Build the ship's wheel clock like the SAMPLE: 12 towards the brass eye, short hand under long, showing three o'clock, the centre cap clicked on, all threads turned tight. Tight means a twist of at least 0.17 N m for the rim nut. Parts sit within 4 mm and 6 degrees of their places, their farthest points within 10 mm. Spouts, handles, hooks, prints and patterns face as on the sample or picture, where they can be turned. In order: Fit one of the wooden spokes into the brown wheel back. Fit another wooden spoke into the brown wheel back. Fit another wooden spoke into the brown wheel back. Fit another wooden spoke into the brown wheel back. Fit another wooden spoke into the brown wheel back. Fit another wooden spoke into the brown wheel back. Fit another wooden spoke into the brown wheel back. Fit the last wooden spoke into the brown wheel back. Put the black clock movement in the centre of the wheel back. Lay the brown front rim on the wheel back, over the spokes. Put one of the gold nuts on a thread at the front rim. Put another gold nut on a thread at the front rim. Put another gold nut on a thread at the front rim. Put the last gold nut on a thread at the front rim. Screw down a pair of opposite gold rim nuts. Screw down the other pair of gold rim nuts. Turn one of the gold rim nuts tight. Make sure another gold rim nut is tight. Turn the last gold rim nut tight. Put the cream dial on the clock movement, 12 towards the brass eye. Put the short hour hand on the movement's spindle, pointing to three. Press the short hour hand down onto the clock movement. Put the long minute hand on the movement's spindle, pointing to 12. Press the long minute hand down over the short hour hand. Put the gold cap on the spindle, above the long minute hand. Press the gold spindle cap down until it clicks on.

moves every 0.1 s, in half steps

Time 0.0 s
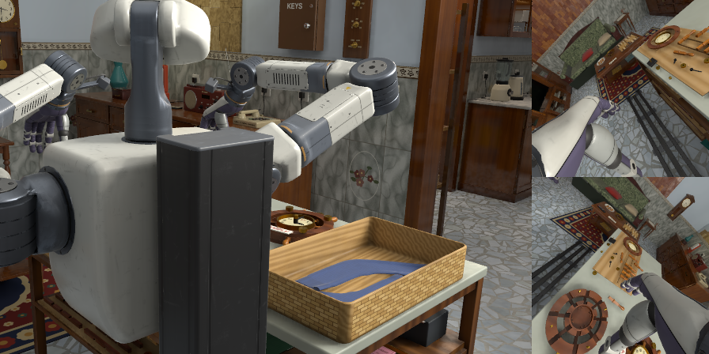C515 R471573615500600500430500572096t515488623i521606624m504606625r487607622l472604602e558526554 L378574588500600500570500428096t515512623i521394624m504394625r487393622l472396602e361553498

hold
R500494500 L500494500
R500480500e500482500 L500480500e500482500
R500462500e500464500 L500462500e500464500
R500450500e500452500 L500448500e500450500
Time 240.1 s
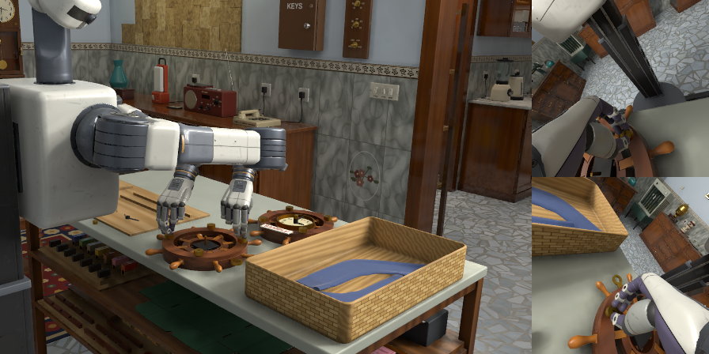C515 R489631618499600500491500400007t515536624i523558626m506558625r490540566l479539559e501563568 L439632622499600500527500596008t514464624i524442626m507442626r490460566l478461560e380559675

R498518499 L500518500
R503520500500526500500 L500520500498526499500
R503516503500574500500 L503520503500574500500e566512479
R505516504500602500500 L503518503502602501500i500497501e593508467
R503516505500610500500i501503501 L503518505502610501500i501496501m500498501e594500463
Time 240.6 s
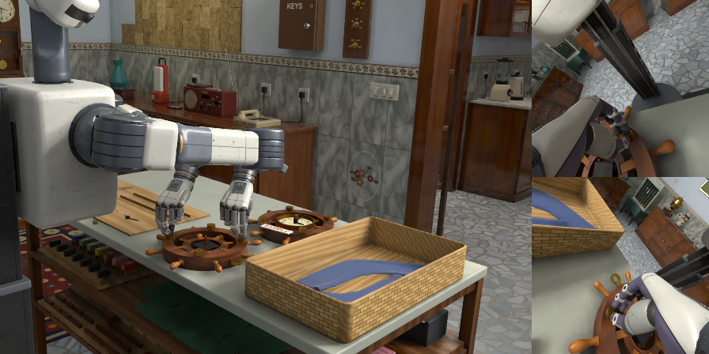C515 R489632618500600499466499406006t515536624i523555625m506558625r490540566l479539559e502565567 L439632621500600500549500587006t514464624i523445625m506444625r490460566l478461560e386559674

R503514503502610501500 L503518505500612500500i501496501e585500461
R502514504502610501500i501504501e539520436 L503518505500610500500i501495501e579496459
R503514503500610500500i501505501m500501501e542516423 L503518505501612498500t501500500i501495502m500497501e574492459
R505514504500610500500i501506502e542514413 L503516505503612500500i501494502e564490459
R504514501500610500500i501506502e541514405 L503516505502610501500m500497502e554488461
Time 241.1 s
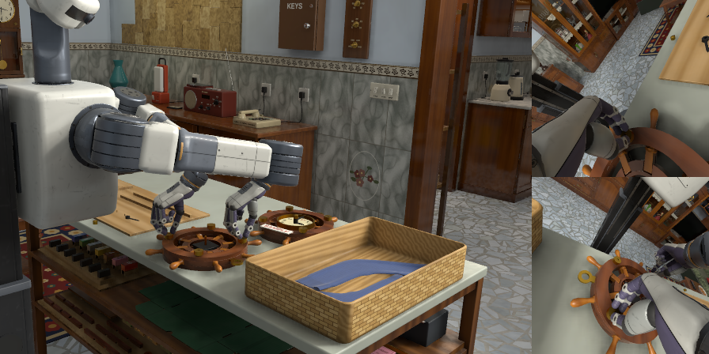C515 R489632618501600499405500470005t515536624i523555624m506557624r490540566l479539559e511569552 L439632621500600500599500513006t515464624i523444624m506443624r490460566l478461560e404557665

R504514501500612500500i501507502e539508398 L503516503500610500500m500497502e544486464
R504514501499610502500i501507502m500502501e532504397 L503516503500610500500i502494503m500496502e535482472
R504514501499608502500m500502502e525498405 L503516503500610500500i502494503e530480478
R503514500500578503500e516496433 L503516503499578502500i502493503m500496502
Ri500498500 L503518503499538502500m500497502
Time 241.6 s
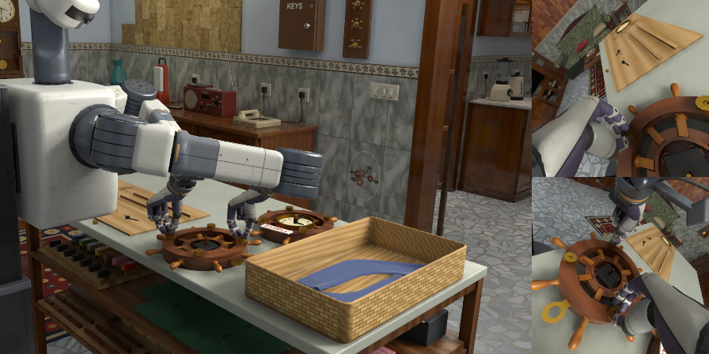C515 R489633618500600500415500552009t515535625i524562626m506557624r490540566l479539559e519568530 L439632621500600500575500434007t515464624i523444625m506442625r490460566l478461560e412551659

R504512501499510502500i499496499
Rm501503502 Li502492502
Rt501501500
R506508499 L503514503
R506500499t500502500m500504503 L502504504
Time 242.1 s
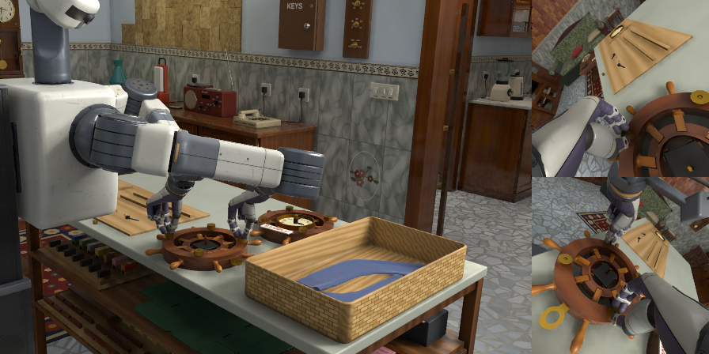C515 R489632618500600500417500555007t515536625i523558625m507557625r490540566l479539559e519568529 L439632621500600500573500431007t515464624i523443625m506441625r490460566l478461560e412551659

R504492501497486500500 L502498504500488500500i503491503
R502494501497448500500 L502498504500450500500i501496501
R500496503499414502500t500499500 L500498503500414500500i499505498
R497500503500398503500m500498499e473504594 L500500503500396500500i498506498e472524521
R497500503500394503500m500498498 L500500503500394500500i499504499m500502499
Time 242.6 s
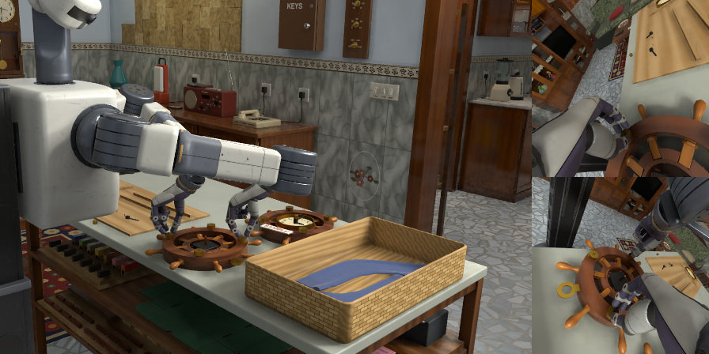C515 R489632618500600500400500500008t515536625i523558625m507559627r490540566l479539559e516569540 L439632621500600500599500483010t515464624i524441626m506440627r490460566l478461560e409554662

R499500502500392500500m500498498 L499500502500394500500e458514530
R498500499500394500500 L499500502500396500500m500502499
R498498499500392500500e458484587 L499500502500394500500
R499500502500392500500 L500502500500394500500
R499500502498394499500 L499502502500394500500e423504538
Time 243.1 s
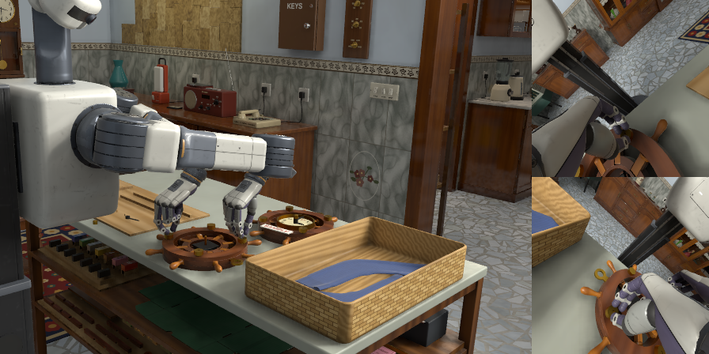C515 R489631618499600500440499420007t515536625i523558625m507558625r490540566l479539559e506567561 L439632622499600500573500568008t515464624i524442626m506442626r490460566l478461560e395558670

R498500499498394499500 L497502500500394500500
R500500500500394500500e478474534 L497500500500394500500
R500504500500408500500e484462526 L498504499498408499500
R498514499500446500500 L498512499500448497500
R501520498500496500500e496496505 L498520499501498498500
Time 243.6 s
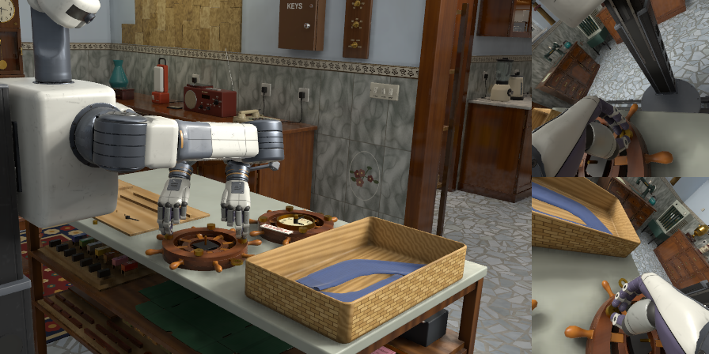C515 R488632618500600499505499400007t515536625i523557625m506558625r490540566l479539559e501561569 L439632621500600500512500599008t515464624i524442626m506443624r490460566l478461560e377558676

R503518500500552500500e501514498 L502518501500552500500
R503514503500590500500e510522485 L503516503502590501500
R502514504500608500500i501502501e521528468 L503516503500608500500t499500500
R503514503500610500500i501503502e529526454 L503516503502612501500t498500501i499501500m501496503
R503514503500610500500e535526444 L503514503500612503500t497501501m501495503
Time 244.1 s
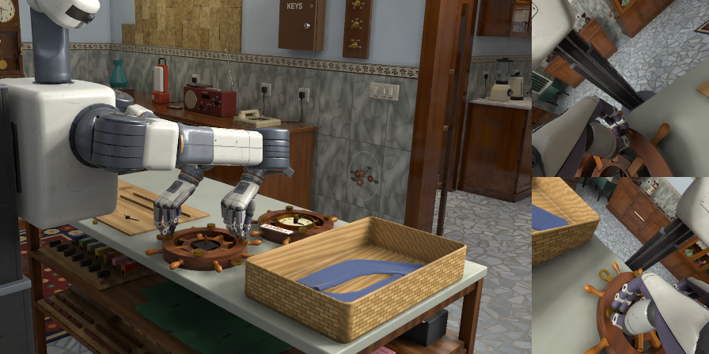C515 R489632618500600499434500424005t515536625i523555625m507558625r490540566l479539559e504564565 L439633621501600500578499563005t517463624i524441626m506446623r490460566l478461560e392559671

R503514503502610501500i501504502m500501501e542524429 L502514501500612503500m501494504
R503514503502610501500i501506502e545524413 L502516501500610503500t496502501i500502499m501493504
R504516501500610500500e543520406 L502516501500610503500
R504516501500610500500i501507502e539514401 L502516501500610503500t496502500m501492504
R504516501500612500500e536506395 L502516501500612503500t495502500m501491504
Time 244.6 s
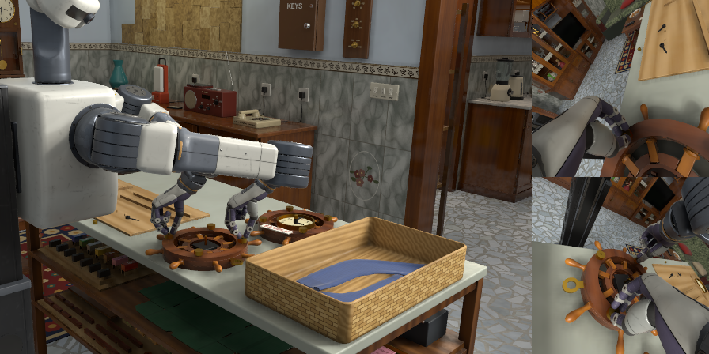C515 R489632618500600499400500497005t515536625i523555625m506558625r490540566l479539559e514567545 L439633621501600500599499486005t516463625i524443625m506445624r490460566l478461560e408555662

R504516501500612500500i501508502e529502400 L500516500500612503500m501491505
R504514501499596502500i501509502e521494417 L500514500500596503500t496502500m500490505
R503514500500556503500e510496452 L500514500500556503500t496503500m500490505
Ri502509502m499501501 L499514502500524503500i500499500m500489506
Ri502509502 Lt498503501m501488506
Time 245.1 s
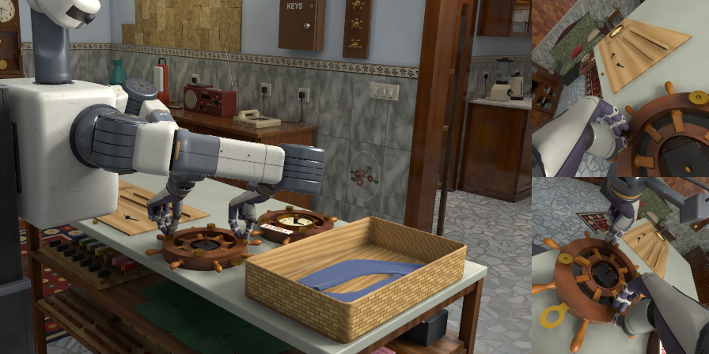C515 R489633618500600500417500555006t515536625i523556624m506557625r490540566l479539559e519566529 L440633621500600500572500431005t513464624i524443625m506445623r490460566l478461560e412551659

hold
Rm500502502 Lt500503501m501487506
R503504500i499496499 L499508502m501486507
R503494500497500500500i499494499 L499498502499498502500t501503501m501485507
R503492500497470500500t500501499m501503502 L499498502500468500500
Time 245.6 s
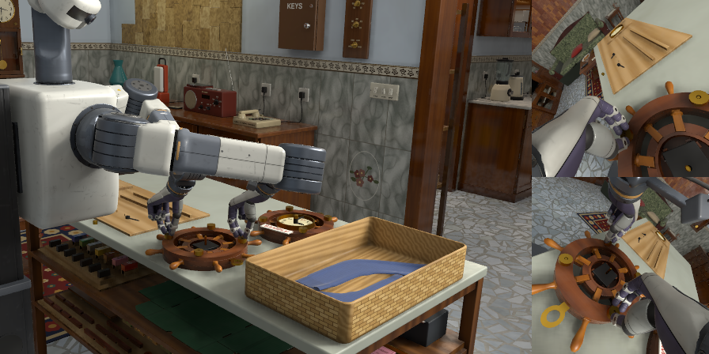C515 R489632618500600500416500554008t515535625i524560626m506558626r490540566l479539559e519565529 L440632621500600499574499433010t513466625i524442625m506441627r490460566l478461560e412551659

R502494501499430502500t500501500i500497500 L497500503502430501500t502499500m501486505e490514510
R499498504499402502500m501500499 L497504503502404501500
R499500504499394502500m500499499e468504600 L501502506500396500500t501498499m500503498
R497500503500392500500 L500500503500394500500m499510496
R497498500500392500500e459490595 L499500502500392500500m499510496e451518535
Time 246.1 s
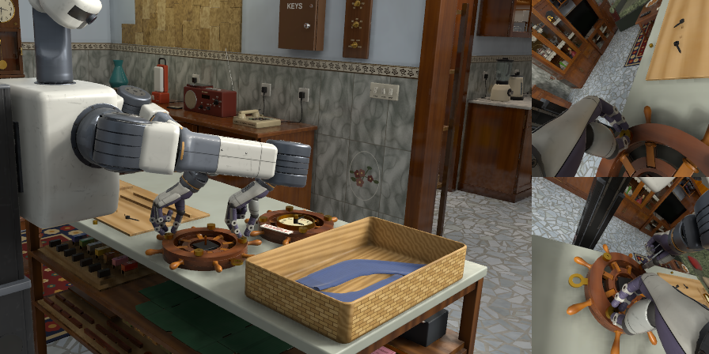C515 R489632618500600500404500473007t515536625i524557626m506558626r490540566l479539559e513567548 L439632621500600500599500510010t515464624i524442625m507438627r490460566l478461560e406556664

R497500500500392500500 L498500499500392500500m499506497
R500500500500392500500e457484579 L499500502500394500500m500504498e435512540
R500500500500392500500 L500500503500394500500
R500500500498394499500 L502502501500396500500m500505498e417502539
R500500500498392499500e472480541 L502502501501392498500
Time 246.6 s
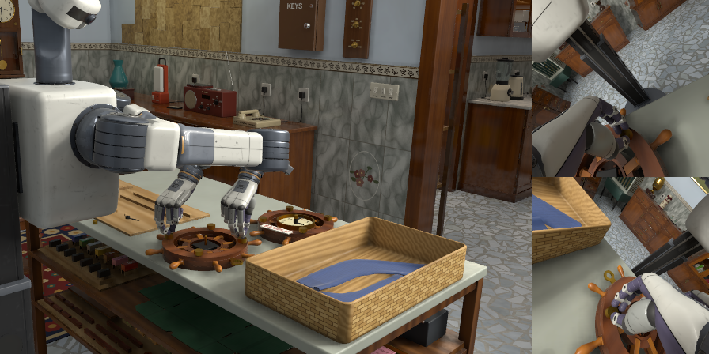C515 R489632618499600500464500407007t515536625i524557626m506558626r490540566l479539559e504564565 L439632622499600500552500586007t515464624i524442625m506443625r490460566l478461560e389559672

R500500500498396499500 L500502500501396498500m500501500
R498508499500428500500 L497508500500428497500
R498520499 L497520497498470499500
R503520500500526500500e497512503 L500520500500526500500m500499501
R503514503500572500500e505518491 L502520501502574501500
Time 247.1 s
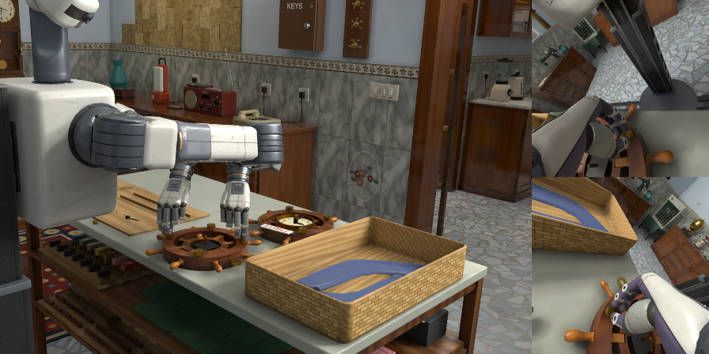C515 R488633617500600500492500400005t515536625i524556625m506557625r490540566l479539559e501562569 L439633621500600500524500597005t515464624i523445624m506445624r490460566l478461560e378559676

R505514504500602500500t500499500i500501500e515524479 L503520503500602500500i501497502m500496502
R505514504500610500500i500502500e525528463 L505520504500612500500i501496502m500495502
R505514504500610500500e530526450 L502520504500612500500i501495503m500494503e591498460
R506514502500612500500e539522436 L503520503503612500500i501494503e584494457
R506512502499610502500i500502501m500502502e542518423 L505520504503610500500i501493503m501494502e572494458
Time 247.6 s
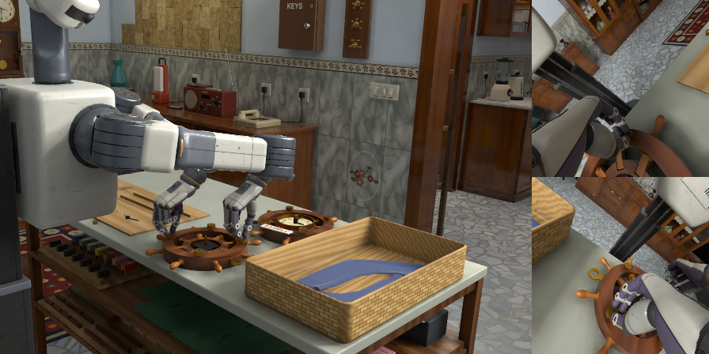C515 R488633618500600500422500438006t514536624i524558625m506557624r490540566l479539559e507567560 L439633621500600499588500548005t515464624i523446624m506444624r490460566l478461560e398558668

R506512502499610502500e542516413 L503520503502610501500i502492503m501494502e564494462
R507512501499612502500i500499500e542512403 L503520503500612500500i502491503e556490463
R507512501500610500500t502500500m500503503e539506398 L503520503500612500500e546486465
R506512499498610499500e533498398 L503520503500612500500i502490503m500495502e535484469
R506512499499608502500m500504503e527492403 L503520503499610502500i502489503e530484475
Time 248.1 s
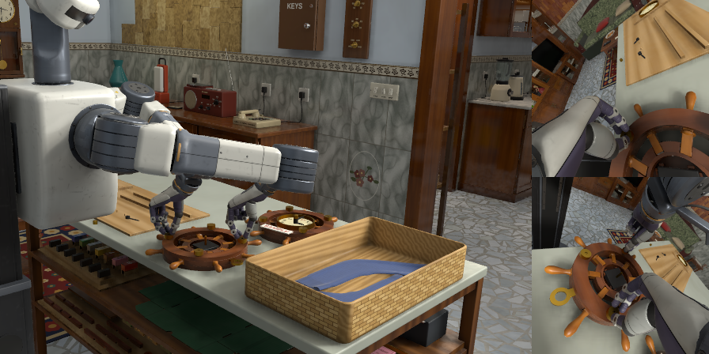C515 R489633618501600500406501533007t515535625i524558626m506556625r490540566l479539559e517568538 L439633621501600500587500451006t515464624i523445625m506442625r490460566l478461560e410553660

R507512498497578503500 L502520501499578502500
R506512499497538503500 L502520501499538502500i503489503m500496503
R504514501 Li503489503
Rt500501500 Lm500497502
R506514499499502502500m501504503 Lm500497502
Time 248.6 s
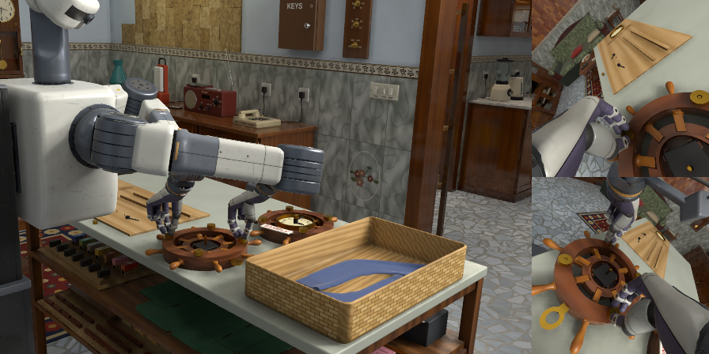C515 R489633618500600500417500555008t516535625i524558626m506557625r490540566l479539559e519566529 L439632621500600500572500431007t515464624i524444625m506441625r490460566l478461560e412550659

Li502489502
R506510499t499502500 L502516504
R504500501 L502504504i502488503
R504494501497486500500t499502499 L502496504500486500500i502491502
R503494500497448500500t500500499 L503494503500450500500i499506499m500497503
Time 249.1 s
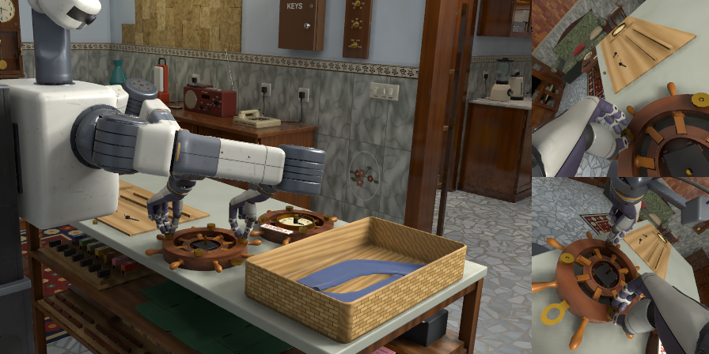C515 R490632618500600500413500549007t515537624i524558626m507560628r490540566l479539559e519566529 L440632621500600500577500436014t515464624i526433627m506440627r490460566l478461560e412550659

R500498500500414500500t500499500m500502500e481508577 L500498503500414500500i498509498e485518516
R497500503500398500500m500498498 L499500502500398500500i498508498m500502499
R497500503500394500500m499497498 L497500503500394500500m500503498
R497500503499392502500e460498601 L499500502500394500500e456522529
R499498502499394502500 L500500503500394500500
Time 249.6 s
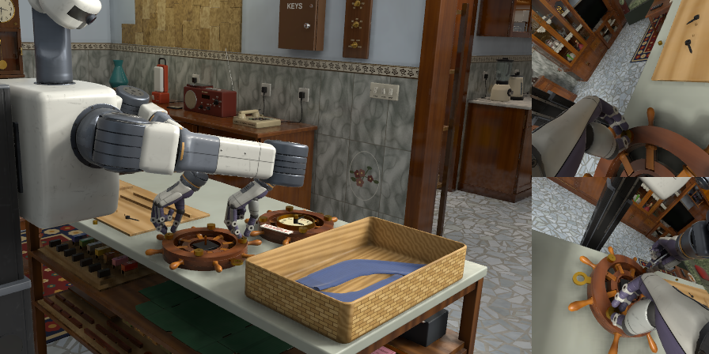C515 R489632618499600500407499464007t515536625i524558626m506558626r490540566l479539559e512568550 L439632621500600500598500520008t515464624i523442625m506442626r490460566l478461560e405556664

R499498502500392500500e457484586 L500502500500394500500e440512536
R498500499500394500500 L499502502500394500500
R498500499498392499500 L499500502500394500500e423506538
R498500499498392499500 L497500500500394500500
R499500502500392500500e477474535 L498500499501394498500e408498534
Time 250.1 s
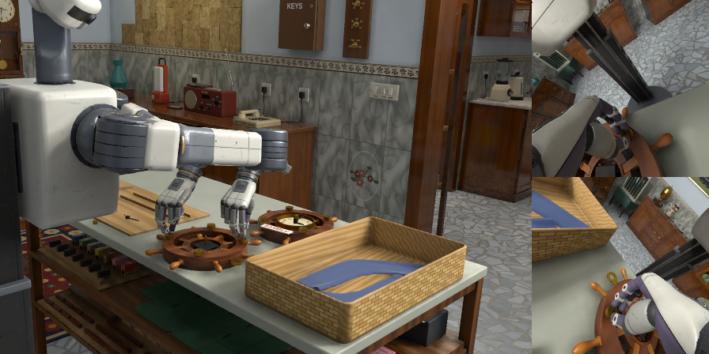C515 R489632618499600499473499404007t515536625i524558626m506558626r490540566l479539559e503564566 L439632622499600500544500590008t515464624i523442625m506442626r490460566l478461560e387558673

R500504500500408500500 L498504499501410498500
R500514500500446500500 L498514499498448499500
R501520498500498500500 L498520499498496499500
R503516500500552500500 L502518501500550500500e544508487
R503516503500590500500i500501500 L503518503500590500500e584504473
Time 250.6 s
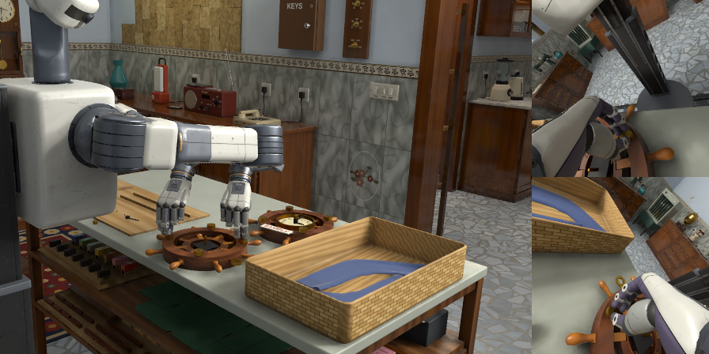C515 R489633618500600499492499400006t515536625i524556625m506557625r490540566l479539559e501563569 L439633621500600500525500597006t515464624i523444624m506444624r490460566l478461560e379559676

R502516504500606500500i500503501 L505516504502608501500i501497501e596504464
R502514504500610500500m501501500 L503516505500612500500i501496502m501496502e591504460
R503514503500610500500i500504501e535520444 L503516505501610498500e584498460
R503514503500610500500m501501501e541518430 L502516504501610498500i501496502e575494458
R503514503500610500500i501505502e544516417 L503516503502610501500i501495502m500496501e569492456
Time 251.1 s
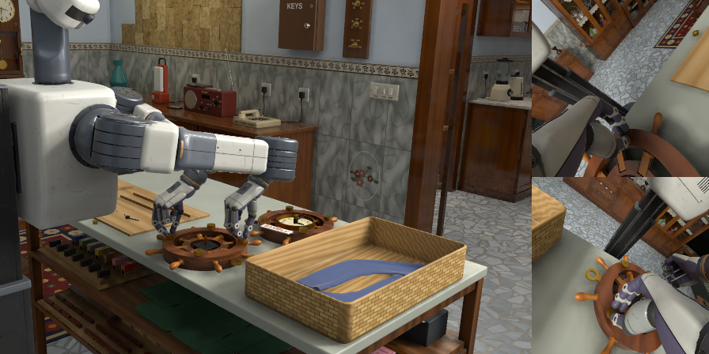C515 R489633618501600499412500452005t515536625i523555624m507557624r490540566l479539559e508567558 L439633621500600500595500532005t515464624i523445624m507444625r490460566l478461560e400557667

R503514503502610501500m500502501e543514406 L503516503502612501500m500495501e561490462
R504514501502612501500i501506502e542508397 L503516503500612500500i502494502m500495502e552486465
R504514501500612500500m500502501 L503516503500612500500i502493502e539486470
R504514501499612502500i501507503 L503516503500610500500i502493503e534480474
R504514501499594502500i501508503m500502502 L503516503500594500500i502493503
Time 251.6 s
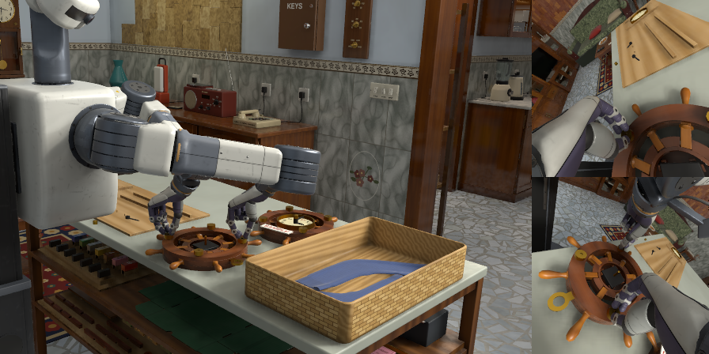C515 R489633618500600500409500542006t515536625i523555625m507558625r490540566l479539559e518568535 L439633621500600500583500444007t515464624i523444625m506441625r490460566l478461560e411552660

R504514501500558503500 L503516503499558502500i502493503
Ri502509502 Li502492502
Lm500499501
Ri502509502m499501501
R504512501i500499500 Li502492502
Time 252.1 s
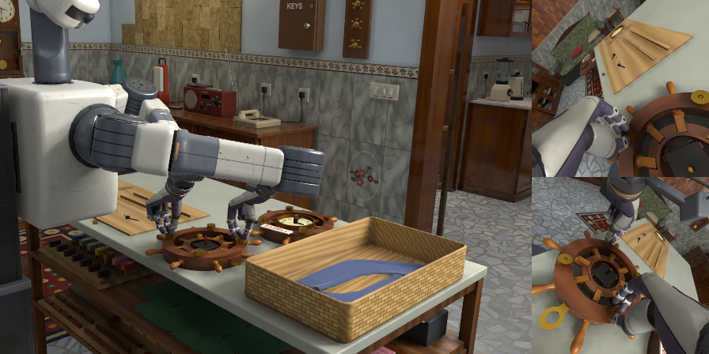C515 R489633618500600501417499555009t515535625i525564627m506557624r490540566l479539559e519567529 L439633621500600500573500431007t515464624i524444625m506441625r490460566l478461560e413550659

R504504501497502500500i499495499 L503508503i502491502
R504494501497500500500m500503503 L503498503499500502500m500499501
R506492502497468500500i499497499m500503502 L503496505500470500500i501494501
R503494503500430500500m501503501 L502496504500430500500i499504499m500500501
R497498503499402502500m501500499e475510588 L500498503500402500500i498506499m500501500e476522520
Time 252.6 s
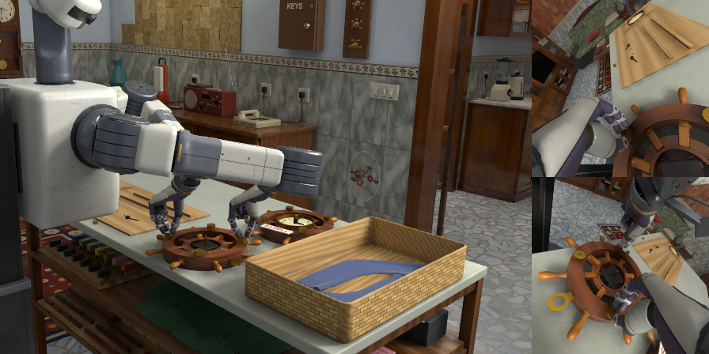C515 R490632618500600500404500528008t515536625i523558626m506560627r490540566l479539559e518568534 L439632621500600500590500456010t515464624i525439626m506441626r490460566l478461560e411552660

R497500503499394502500m500498499 L499500502500394500500m500502499
R497500503499392502500e463494596 L500500503500394500500e461518525
R499500502500394500500 L499502502500394500500
R498500499500392500500 L500500500500394500500e441514538
R498500499500392500500 L497502500500394500500
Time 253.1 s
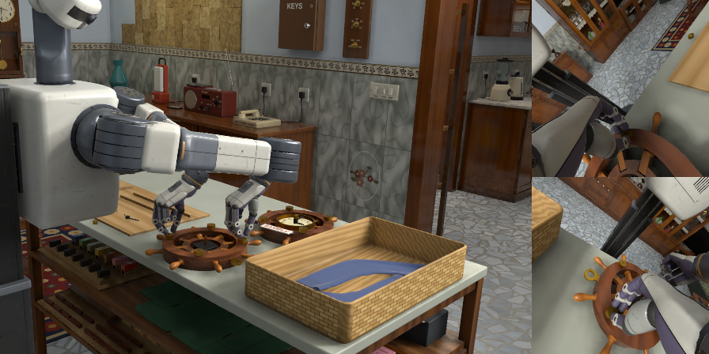C515 R489632618499600500420499440007t515536625i523558626m506558626r490540566l479539559e509567556 L439632621499600500589501545008t515464624i523442626m506442625r490460566l478461560e401557667

R497500500500394500500e462482567 L499500502501394498500e425508539
R499500502500394500500 L499500502501394498500
R500500500498392499500 L500500500500392500500e411498537
R498502499498394499500e481476526 L498502499498396499500
R500508500500426500500 L498508499498428499500
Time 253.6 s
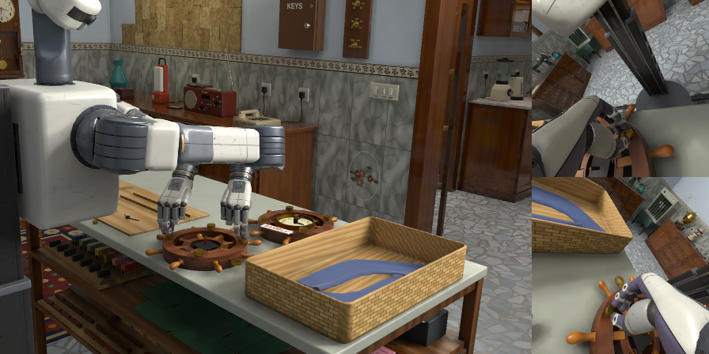C515 R489632618499600499498499400007t515536625i523558626m506558626r490540566l479539559e501563568 L439632622499600500519500598008t515464624i523442626m506442625r490460566l478461560e381557676

R501518498500470500500 L498518499
R501520498500526500500 L501520498500528500500
R503516500500572500500 L503518503501574498500
R503516503500602500500e513526477 L503518503502602501500e589506469
R503514505500608500500i501503501m501502501e523522465 L503518505502608501500i501497501m500498501e591498460
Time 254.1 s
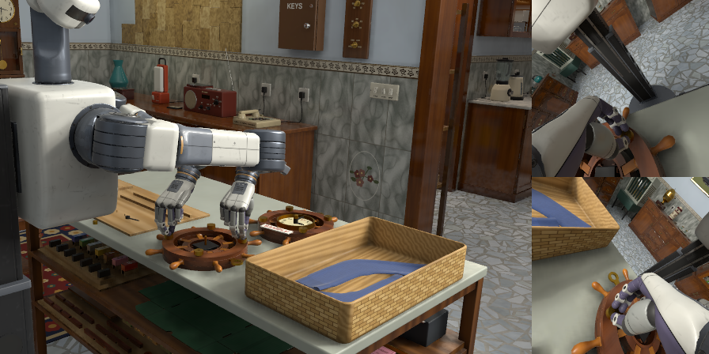C515 R489633618500600499458499409005t515536625i523555624m506556625r490540566l479539559e502565567 L439633621500600499557501582006t515465624i523445625m506444625r490460566l478461560e386559674

R502514504500610500500m501503501e532522451 L503516505503612500500e589496456
R503514503500612500500i501504502e540524432 L503516505501612498500i502496501e579498456
R504514501500612500500e543520421 L503516505500610500500m500497501e570494461
R504514501500610500500i501506502e543516411 L503516505500610500500i502495501e563490461
R504514501502610501500m500502501e542512403 L503516505500610500500i501495502e556486463
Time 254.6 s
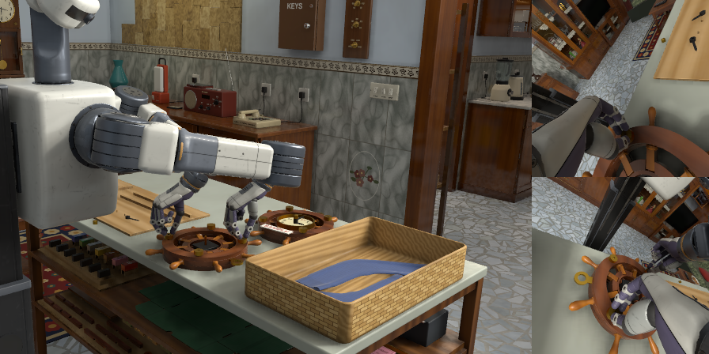C515 R489633618500600499402500479005t515536625i523554625m507558625r490540566l479539559e511569552 L439633621500600499600500504006t515464624i524444624m506443624r490460566l478461560e405556664

R504514501500610500500i501508502e538508399 L503516505501610498500m500497502e546484465
R504514501500610500500e532504400 L503516503501610498500i501495503e537482470
R504514501499608502500i502508502e525496405 L503516503500608500500i501494503e530480475
R502514501500578503500i502509502 L503516503499578502500
R502514501500538503500 L503516503499538502500i502493502
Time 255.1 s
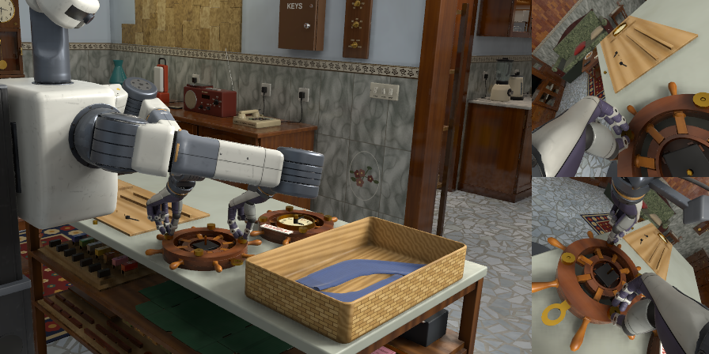C515 R489633618500600500416500554009t515535625i525562626m506558624r490540566l479539559e519568530 L439633621500600500574500432007t515464624i523443625m506442625r490460566l478461560e412550659

Ri500503501
Ri499496499m500502502
Ri499495499 Li502493502
Li502492502
R504506501i500498500m500502503 L503510503
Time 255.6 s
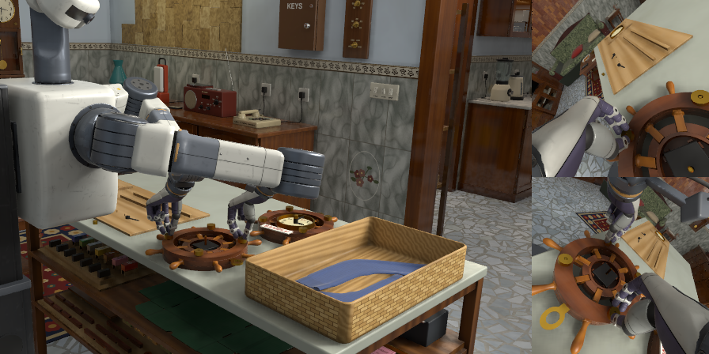C515 R489633618500600500417500556008t514535625i524559626m506557624r490540566l479539559e519568529 L439633621500600500573500431007t515464624i524444625m506442625r490460566l478461560e413550658

R504496501t501502500 L503500503m501497502
R504492501497480500500t501502499 L503496503500480500500i502492503
R504494501497440500500t500500499 L503496503500442500500i499502500
R500498503499408502500t500499500m500500499e479508581 L500498503500410500500i498506498
R497500503500396503500m500499498 L499500504500396500500m499502499e471524523
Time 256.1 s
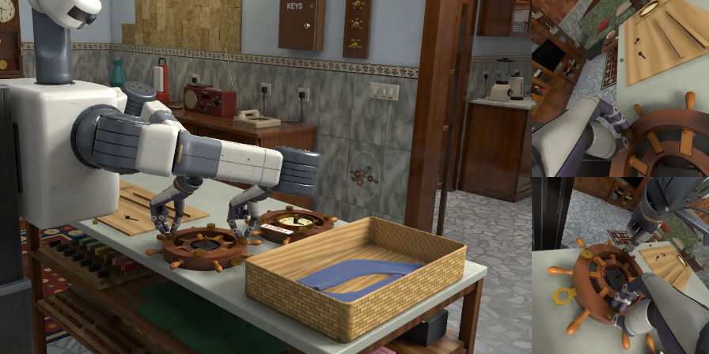C515 R489632618500600499401500515007t515536624i524558626m506559626r490540566l479539559e517569537 L439632621500600500595500468010t515464624i524441626m507440627r490460566l478461560e410553660

R497500503502392501500 L499500504500392500500
R497500500500392500500 L500500500500394500500e452518534
R497500500500392500500 L500500500500394500500m500501499
R499500502498394499500e456484583 L500500500500396500500e440510539
R499500502498392499500 L499502502500392500500
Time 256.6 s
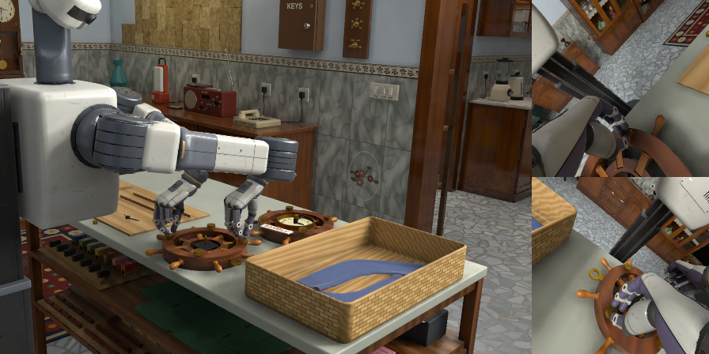C515 R489632618499600500428499430007t515536624i524558626m506558625r490540566l479539559e507568559 L440632621499600500583500556008t515464624i523442625m506442625r490460566l478461560e398557668

R500500500498394499500e466478558 L499502502500394500500e420504536
R498500499500394500500 L497502500500394500500
R500500500500392500500 L497500500501394498500e408494534
R498504499500414500500 L498504499501416498500
R498516499500454500500 L498514499498454499500
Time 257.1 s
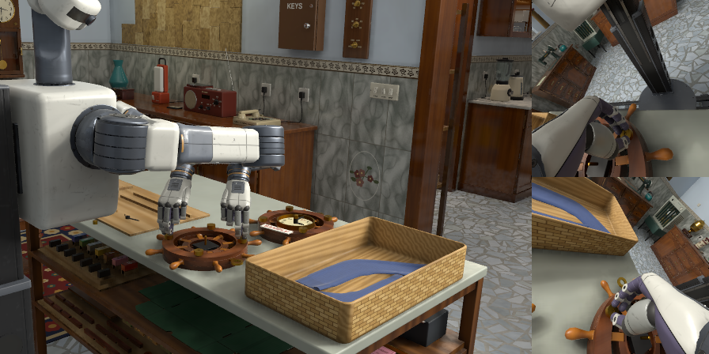C515 R488632618499600500504500400007t515536624i524558626m506558625r490540566l479539559e501563569 L439632622499600500514500599008t515464624i523442625m506442625r490460566l478461560e378557676

R501520498500510500500e496506505 L500520500498510499500
R504516501500560500500 L502518501500562500500
R503516503500594500500 L503516503502596501500e585506471
R503516503500608500500i500503500 L503516503500608500500m500498501e590506465
R502516504500610500500 L503516505500610500500i501496502e589502459
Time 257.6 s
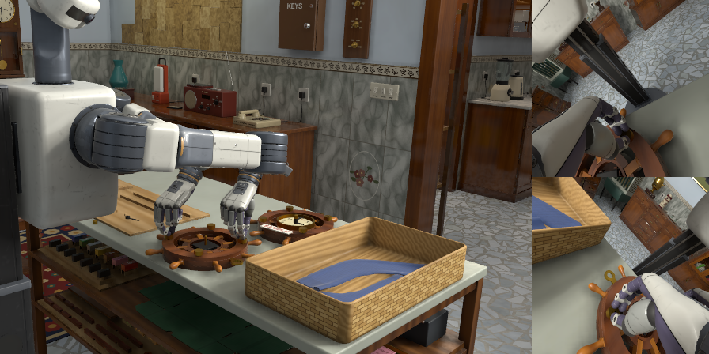C515 R489633618500600499446500416006t515535624i523555624m506557625r490540566l479539559e503566566 L439633621500600499567501574006t515464624i523444624m506444624r490460566l478461560e390558672

R502514504500610500500i500504501 L502516504500610500500m500497502e584500457
R503514503502610501500i500505502 L502516504503610500500e576494456
R503514503502612501500 L502516504501612498500i502495502e567488459
R504514501499610502500m500501502e541516407 L505516504500610500500m501496502e555488460
R504514501499610502500i501506503e538508402 L505516504500610500500i502494503e549488465
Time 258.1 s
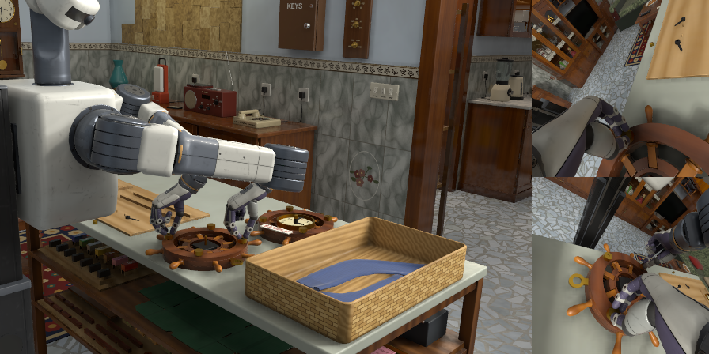C515 R489633618500600499400500491007t515535624i523557625m506557624r490540566l479539559e513570548 L439633621500600500600500492006t515464624i524445624m506443625r490460566l478461560e406555663

R506514502500612500500t500501500i502507503m500502502e534498397 L505516504500612500500i502493503e542484470
R507514501500612500500i501500500 L503516503500612500500m500496502e532482477
R506512499499588502500i500497499e516496441 L503518503500588503500i502492502e522486482
R506512499499548504500m500503503e508500458 L503518503499548502500
R504514501499518502500m500503502e503506484 L502518504499518502500i501492502
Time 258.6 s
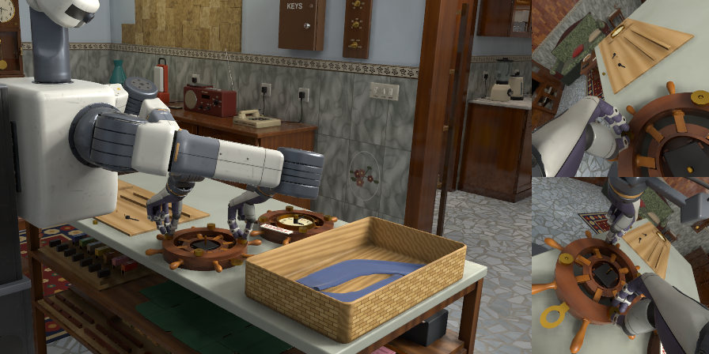C515 R489633618500600500416500554007t515535625i524559626m506557625r490540566l479539559e519568529 L439633621500600501573501432007t515464624i524444625m506442625r490460566l478461560e413550658

Li501491502
Li502491503
R506510499 L503514503
R506502499m500504503 L503506503i502490503
R504494501499494502500t501501499 L502498504500494500500
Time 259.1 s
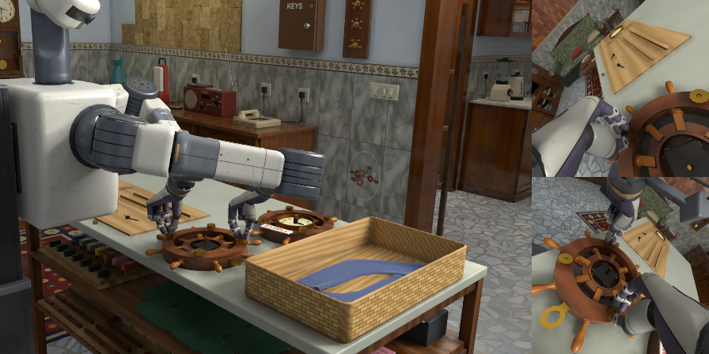C515 R489633618500600500417500555007t515536624i524558626m506558626r490540566l479539559e519568529 L439633621500600500572500431009t515464624i524440626m506441626r490460566l478461560e413550658

R503494503499460502500 L501496506500460500500
R500496503499424502500t500499500 L502496504500422500500i500502499
R497498503499400502500m500499499e474506592 L500500503500400500500i499507498m500502499e475522521
R497498503500394500500m500498498 L500502503500396500500
R499498502500392500500m500498498e464488599 L499500502500394500500e458516533
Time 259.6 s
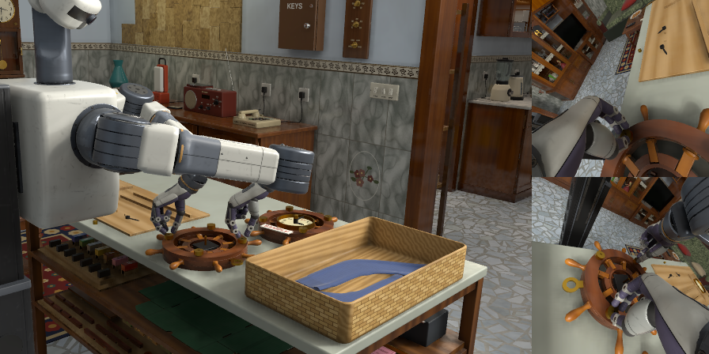C515 R489632618500600500401500487008t515535624i524558626m506559626r490540566l479539559e515569544 L440632621500600500600500495009t515464624i524441626m506441626r490460566l478461560e408554662

R497500500500392500500 L499500502500394500500m500501499
R499500502500392500500 L499500502500394500500e437512539
R499500502500394500500 L499502502500394500500
R500500500498392499500 L499500502500392500500e425506539
R498502499498394499500e469478552 L498500499501394498500
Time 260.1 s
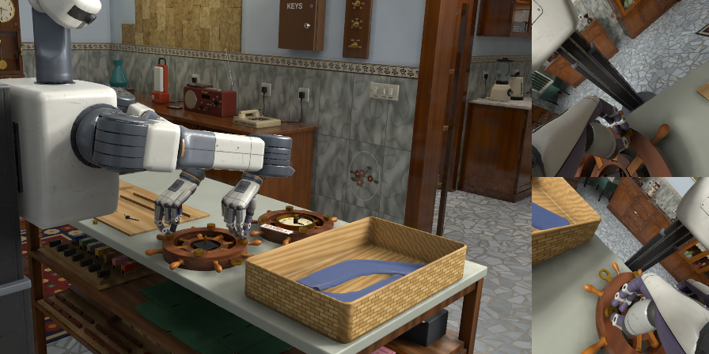C515 R489632618499600500450499413008t515535624i524558626m506558625r490540566l479539559e504567563 L439632622499600500564500577008t515464624i524442626m506442625r490460566l478461560e393557671

R500500500498394499500 L498500499501396498500
R500500500500400500500 L498502499498400499500e408500531
R498510499500434500500 L497510500498434499500
R501520498500478500500 L497520500500480500500
R501520498500536500500 L501518498500538500500
